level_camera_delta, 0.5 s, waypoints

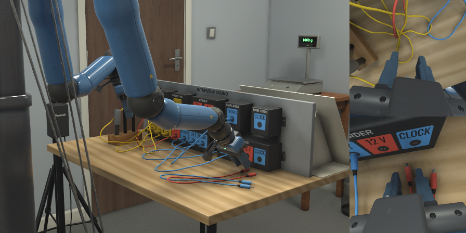R 230 463 1593, 50 76 41, 64 0 -77, 29. L -179 348 1880, 26 96 3, 11 0 -99, 34. Base. Camera 500, 0 19 98, 100 0 0

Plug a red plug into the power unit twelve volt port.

R506519506499500502500 L500500500 B500500500
